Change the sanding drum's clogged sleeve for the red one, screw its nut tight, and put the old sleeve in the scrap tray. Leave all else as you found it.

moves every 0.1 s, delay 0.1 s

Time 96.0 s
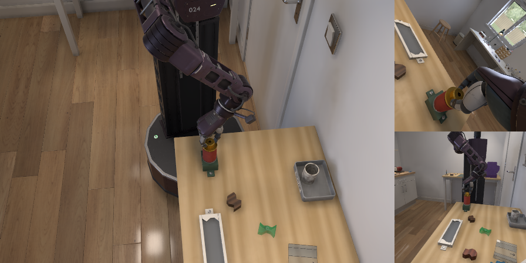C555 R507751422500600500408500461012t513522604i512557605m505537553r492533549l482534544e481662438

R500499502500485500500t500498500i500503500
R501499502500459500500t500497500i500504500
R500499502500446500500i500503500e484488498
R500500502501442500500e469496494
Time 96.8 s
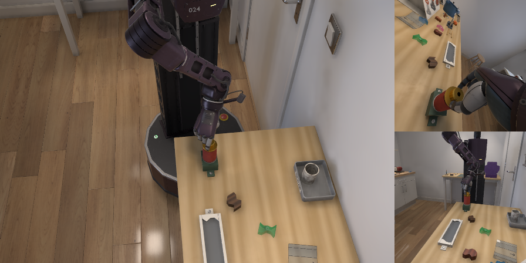C555 R507751422499600500477500403018t513518605i513561605m506536555r492533550l482534545e466659436

R500499501500442499500m500501504r500501503l501499502e428526508
R500500501500443499500t500504500i500496500m500501504r499501504l500500503e439520512
R500499500499443499500t500505500i500495500e454513513
R500500500500444499500t500505500i500499500e474500509
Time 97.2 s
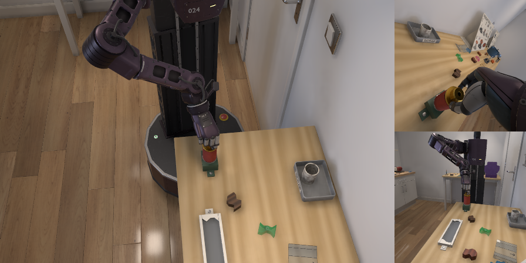C555 R507751422499600501555501416019t513518605i512561605m506537561r492534554l483532548e439668438

R501499499500460499500t500503499i501496499e490493504
Rt501510497i502487497m500500498r500500498l500501499
R502500501500512500500t502518494i503480494m500500497l501500498
R501501501500538500500t502521493i503480493r500500497
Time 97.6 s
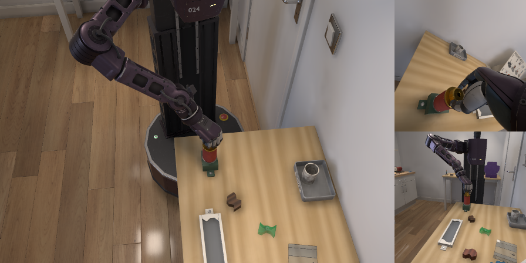C555 R507751422499600500590501457013t513521604i513557605m506537562r491534555l482533549e432670440

R500499500500554500500t503523492i503481493m500500497l501501498
R500499500499559500500t504522493i502480493r500500498l501500498e517528495
R501500501499560500500t504521493m500500497r500500498e536511488
R502500502500559500500r500500498l500500498e554487483
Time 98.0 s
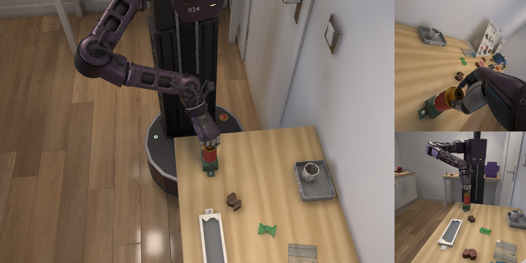C555 R507751422500600501539501408012t511522604i513557605m506537558r491534552l483533547e438681439

R501500502500558500500e572463483
R500499501499558501500t505521493m500500497r500500498l500500498
R499499501499559502500e577457501
R499499501500559501500e562473507
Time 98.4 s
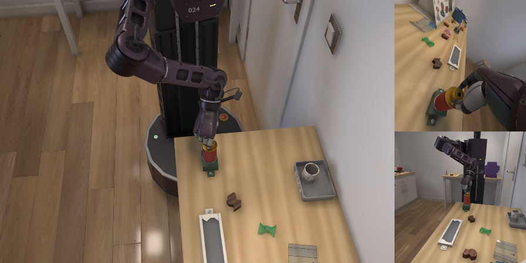C555 R507752422501600501468501405012t512523604i512557605m506537556r491534550l482533545e460670435

R500499501500559501500m500501498r500501498l500501499e549486509
R500499501500558501500t502519494i503481494e536496508
R501499501500542500500t500509498i501492498m500500499r500500499e523499506
R501499502500519500500t499500500i500501500m500499501r500499501l500499501
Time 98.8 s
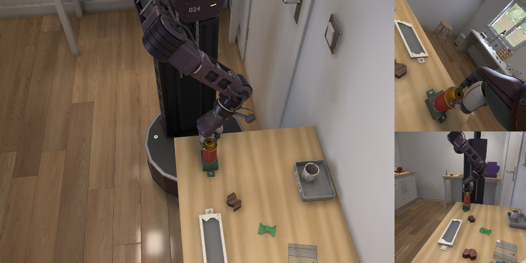C555 R507752422500600500409500459012t513522604i512557605m506538553r492534548l482534544e480663438

R500499502500488500500t500497500i500503500
R500499501500461500500t501496500i500503500
R500499501500446500500
R500500502500443500500e470495494
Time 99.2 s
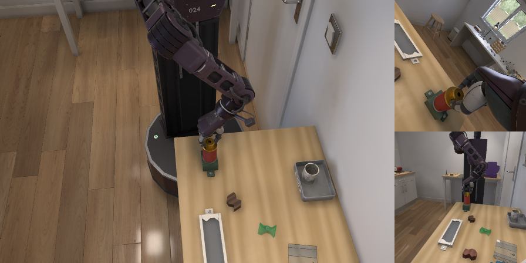C555 R507751422500600500412500452016t513520604i512560605m506537554r492533549l482533544e482660439

R500500502500443500500e460502492
R500500501500442500500t499499500m500500503r500500502l501500501e448509492
R501500501500441500500m500500505e437516495
R501500501500442499500m500500505r500501504l500501503e427522500
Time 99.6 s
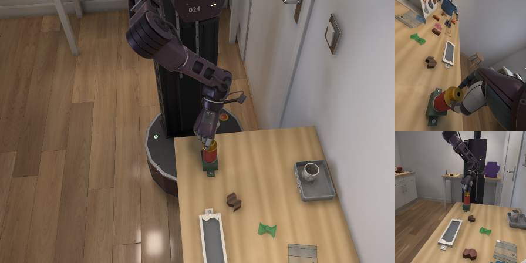C555 R507752422499600500475500403018t513518604i512561605m506537555r492533550l482533545e467659436

R500499501500443499500m500500505l500500503e427525507
R500499500500443499500t500502500i500498500m499500504r500500504l500500504e437521512
R500499500500443500500t500504500i500495500e452513513
R500500500500444500500e473499509
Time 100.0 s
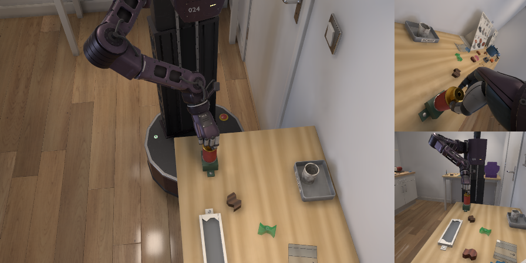C555 R507752422499600501562501422018t513518604i512561605m505536561r492534554l482533549e436669439

R501499500500459499500t500503500i501500500m500500501e490493504
R501498499500480498500t500501500i501497499
Rt501508499i502490498m500500499r500500499l500500499
Rt501517495i502482495m500500497r500500497l500500498
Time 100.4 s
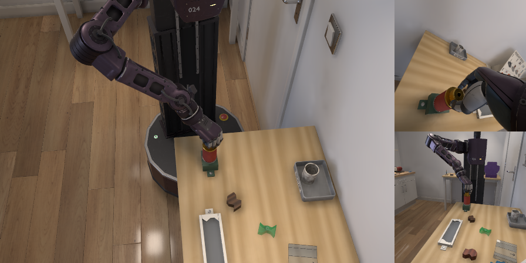C555 R507751422500600500591500459015t513520604i513559605m505536562r492534555l482533550e434667440

R501500500t502521493i503478493l501500498
Rm500500497l501501498
Rt501521493i503479493m500500497r500500498l501501498
R501500501500505500500r500500498
R501501502500524501500m500500497r500500498l500500498
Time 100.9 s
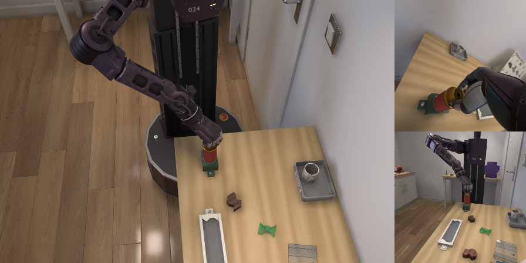C555 R507751422500600500591500458012t514522604i514557605m505536558r492534552l483534547e433668440

R500500501500545500500r500500498l500500498
R500500500499557500500e506535499
R500500500499559500500t506521493m500500498r500500498l500500498
R501500501499558500500e541507487
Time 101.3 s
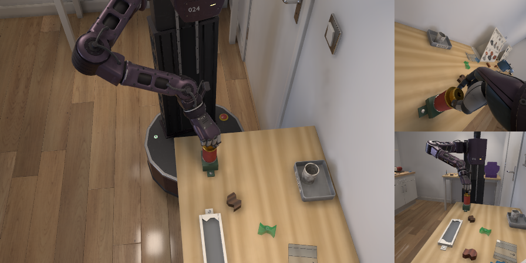C555 R507751422500600501558501418012t511522604i515557605m505536555r492534550l482534545e432679441

R502501502500558500500e563474482
R501500501500558501500m500501499r500501499l500501499
R500500501500558502500e579451495
R499500501500559502500e572464504
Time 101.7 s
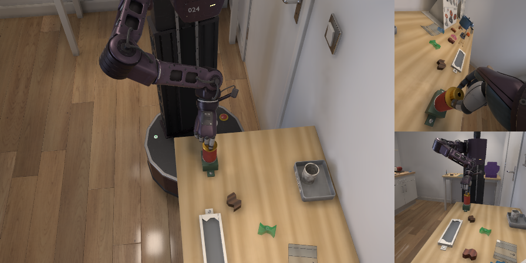C555 R507752422501600501481501402012t511523604i514557605m505537554r492534548l482534543e455673435

R499500501500559501500e556479508
R500499501500559501500m500501499r499501499e543491509
R500499501500553500500t504515496i501485495e533496508
R501500501500533500500t500505499i500496499m500499500r500501500
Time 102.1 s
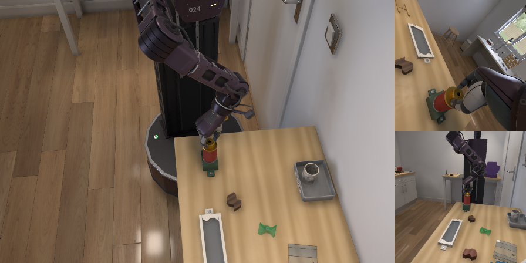C555 R507752422500600500415500448012t513522604i514557605m505537553r492535548l482535543e478663437

R501500501500508500500t499499500i500501500m500499501r501499501
R500500501500477500500t499497500i500503500
R500500501500455500500t500496500i500503500
R500499502500444500500e480488497
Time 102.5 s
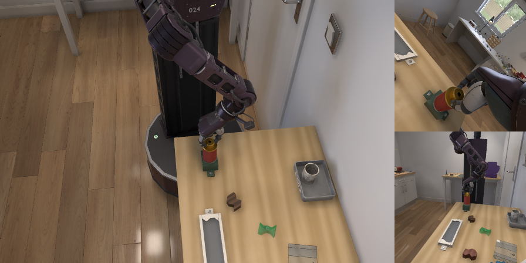C555 R507752422500600500407500463015t512520604i514559605m505537553r492534548l482535543e482662439

R500499502500441500500i501500500e468495494
R500499501500442500500t500498500i500499500m500500502r500500501l500500501e458500493
R500500501500442500500i499500500m500500505r499500503l501498502e443511493
R501500501500443499500t501499500m500499506r499499503l500498504e430520496
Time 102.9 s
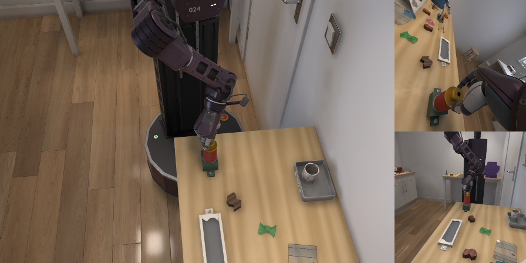C555 R507752422499600500473500404019t512517604i514561605m505537554r492534549l482535543e465660436

R501499501500443499500m500500505r500499503l500499503e426526503
R500499501500443499500m500500503r500500502l500500502e431523509
R500500501500442500500t500505500i499496500m500500503r500501504l500500504e442519513
R499499499499443500500e460507512
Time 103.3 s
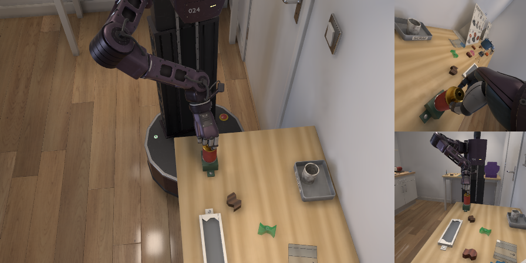C555 R507751422499600501551501414020t513517604i513561605m505537560r492533552l482533547e438668438

R500501500500448499500i500495500e481497507
R501498499500466498500t500499500i500498499r500500501e493492503
R502499499500490498500t500505499i501492498
R501500501500520500500t501514496i502485496m500500498r500500498l501500498
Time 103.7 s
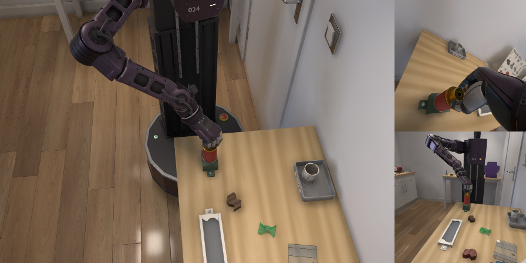C555 R507752422500600500590500457015t513520604i513559606m505536562r492534555l482533550e434667440

R500500501500544501500t502523493i503480494m500500497
R499499500500557500500r500500497
R500499500499560500500i502479493m500500497l501500498e523524493
R501499500499559500500i502479493m500500497r500500498e540506487
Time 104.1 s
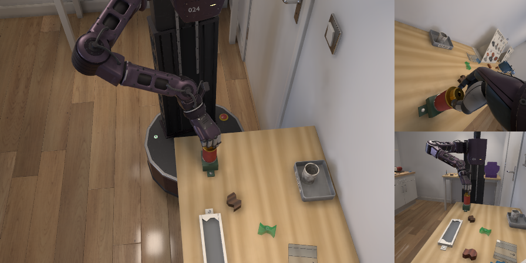C555 R507752422500600501551501414011t511523604i514557605m505536559r492534553l483533548e434681440

R502500501500558500500t504520493r500500498l500500498e562476482
R501500501500557500500m500500497r500500498l500500498
R499499501499558502500
R499499501499559502500m500500498r500500498l500500498e572462503
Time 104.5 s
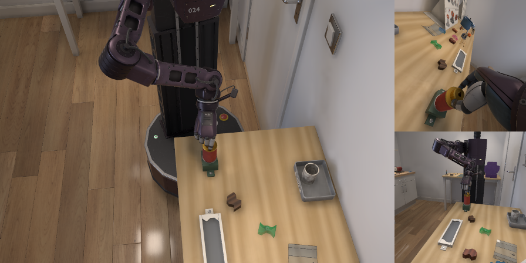C555 R507752422501600501473501404011t512523604i512557605m505536556r492534551l483533546e461669435

R499499501500559501500e560474508
R500499501500558500500i503480493m500501498r500500498l500501498e545487509
R500499501500554500500t501515496i502485496m500501499l500501499e534496508
R500499502500535500500t501505499i501495499m500500501r500500501l500500501
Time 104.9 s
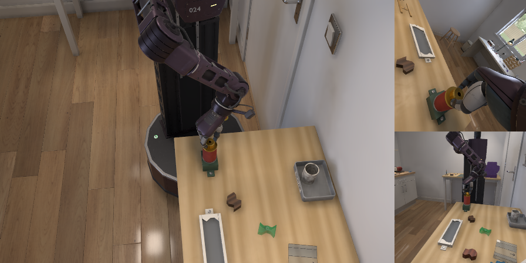C555 R507752422500600500415500447012t513522604i512557605m505536554r492534549l482533544e478663437

R500499502500511500500t500499500i500501500m500499501r500500501
R500499502500480500500t500497500i500503500
R500499501500456501500t500497500i500504500e495484501
R500499502501444501500e481489497
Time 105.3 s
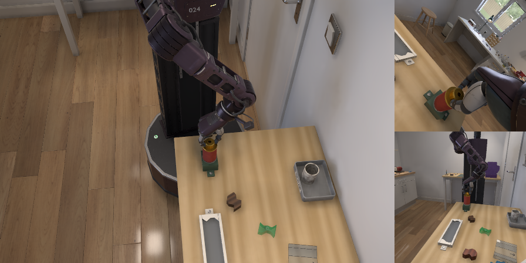C555 R507752422500600500410500456016t513520604i512560605m505536554r492534549l482533545e482660439

R500499502501442500500t500499500i500501500e468497494
R500500501500442499500t500498500m500500501e458500493
R501500501500442499500m500500504r500500502l500500501e445509493
R501500502500443500500t500499500m500500505l500500503e434521496
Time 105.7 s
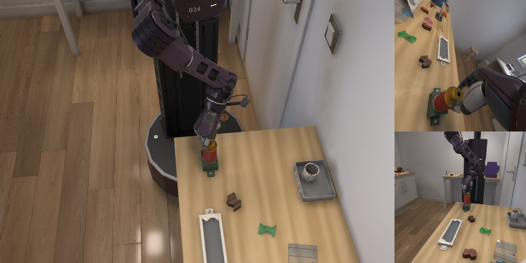C555 R507752422500600500461500408018t513518604i512562605m505536555r492534549l482533545e471659437

R501499501500443499500m500500505r499501504e427525502
R500499500500443499500m500501504r500500503l501499502e430525509
R500499500500442499500t499504500i500495500m500501503r500500504l500500503e439518513
R500500500500443500500e459509512
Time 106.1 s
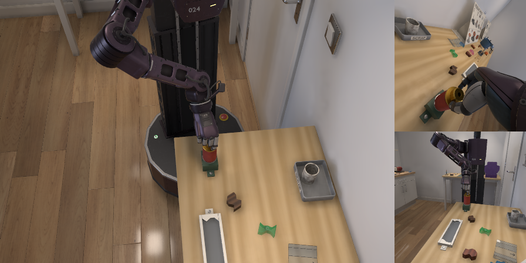C555 R507752422499600501550501413019t513517604i512561605m505536561r492534553l482533548e438669438

R500500500500446499500t500504500i500497500e481496507
R501499499500464498500t500499500e493493503
R502499499499488498500t501504499i501493498r500500499
R502500501500518500500t501513497i502485496m500500498r500500498l501500498
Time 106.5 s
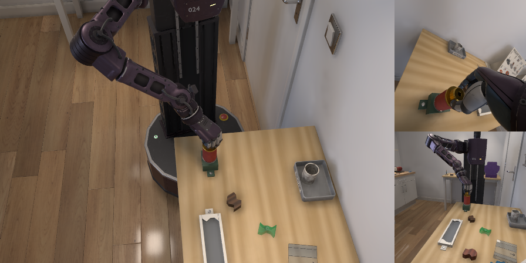C555 R507752422499600500590501457015t513520604i512559606m505537562r492534556l482533550e434667440

R500500501500542500500t502521494i503479493m500500497r500500497
R500499500500555500500t503522493
R500499500499560500500i503479493m500500497r500500498l500500498e521526494
R501499501499560500500r500500498e539508487
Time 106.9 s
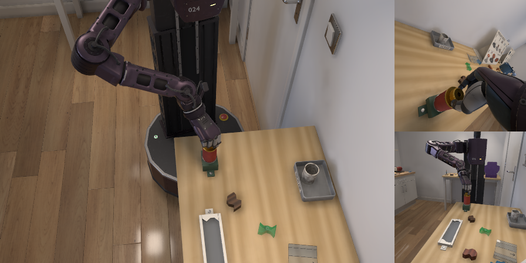C555 R507752422500600501562501422012t512522604i512557605m505537559r492534553l483533548e431679441

R502500502500559500500m500500497r500500498l500500498e560479482
R501500502500558501500r500500498l501500498
R500499501499558502500
R499499501499559502500t504519494m500500498r500500498l500501498e572463502
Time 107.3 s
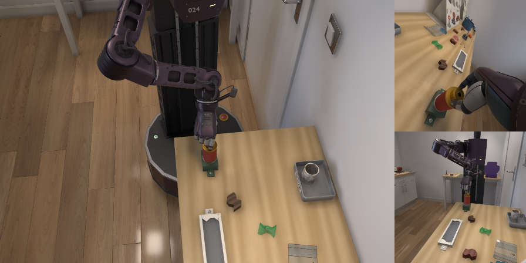C555 R507752422501600501474501403012t512523604i512557605m505537556r492534551l483533546e461669435

R499499501500559501500e558476507
R500499501500559500500e546487509
R500499501500556500500t502515496i503484495m500500499r500501499l500500499e536496508
R501499502500538500500t500506499i501494499r500501500
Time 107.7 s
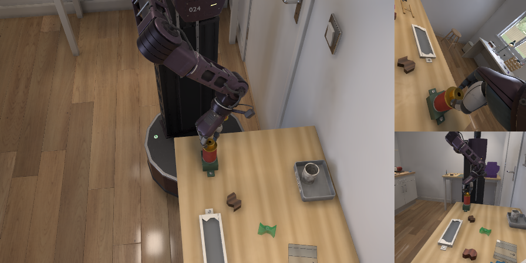C555 R507752422500600500411500454012t513522604i512557605m506537554r492534549l482534544e481663438

R501499502500516500500t500499500i500501500m500500501r500500501l500500501e508501502
Rt500497500i499503500m500500501l500500501
Rt501496500i500504500
Ri500503500
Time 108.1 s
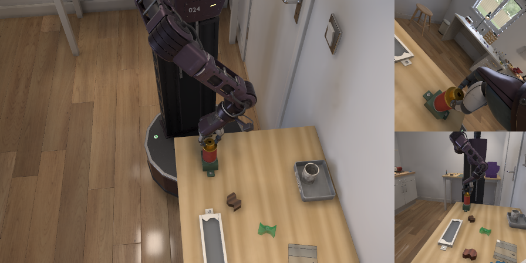C555 R507752422500600500403500476015t512520604i512559605m506537555r492534550l482534545e483663438

hold
Rm500500503r500500502l500500501
R500500501500490500500t500499500m500500505l500500502
R500500501500468500500m500500505l500500503
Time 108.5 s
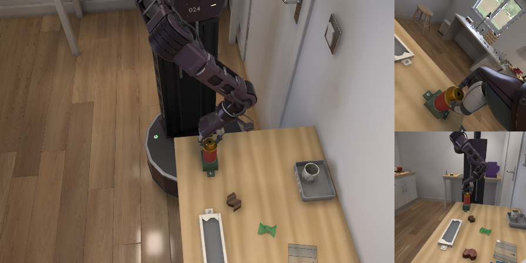C555 R507752422500600500403500475019t513518604i512562605m506537555r492534550l482534545e483663438

R500499501500450500500m500500504r499500502
R500499502500443500500m500500503r499500504l500499503e476491496
R500499502500442500500r499501503e467497494
R500500501500442500500r500500502e452506492
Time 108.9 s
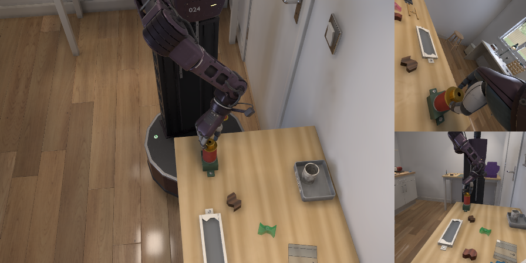C555 R507752422500600500433500426020t513517604i512562605m506537561r492534553l482534548e478659438

R501499501500442500500e441515494
R501500501500443499500e429521498
R500499500500442499500e428523505
R500499500500442499500e433522511
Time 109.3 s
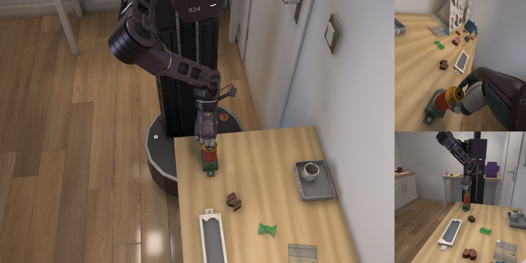C555 R507752422499600501519501402020t513517604i512562605m506537562r492534555l482533550e448665436

R500500500500443499500t500504500i500495500e445519514
R500500500500444499500e465505511
R500499499499453499500i500495500e487493505
R502498499499473499500t499504500i500499500e498492501
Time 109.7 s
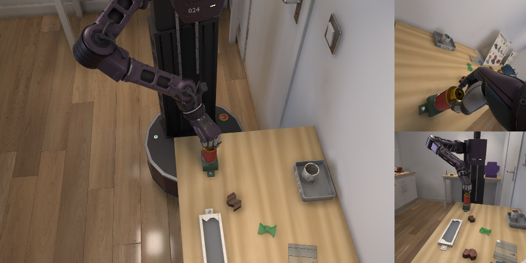C555 R507752422499600501579502438016t513519604i512560606m506537562r492534555l482533550e434669440

R502499500500499499500t500503500i501494499
R501500501501528500500t501511497i502487496m500500498r500500498l501500499
R500500500500549500500t502520494i503480493m500500497l501500498
R500499499499558500500t503521493i503479493r500500497
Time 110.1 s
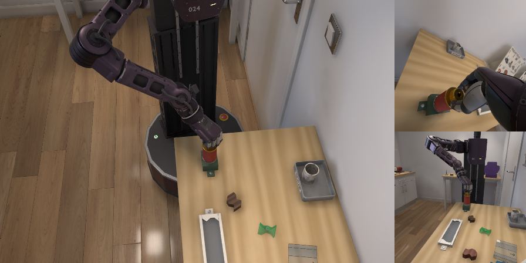C555 R507752422499600501583501445014t512521604i513557605m506537562r492534555l482533549e431672441

R500499500499559500500t503521493i503478492m500500497l501500498e529519491
R500500501499559500500m500500497r500500498l501500498e546499485
R501500502500558500500r500500498e567468482
R500500501500559501500m500500497r500500498l500500498
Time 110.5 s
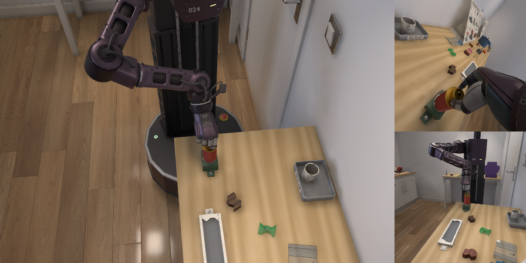C555 R507752422500600501507501400012t513523604i512557605m506537557r492534552l483533547e448677436

R499499500499559502500e578455497
R499499501499559502500m500500498r500500498l500500498e568468505
R499499501499559501500m500500498r500501498l500501498e553482508
R499499502500558500500e539493508
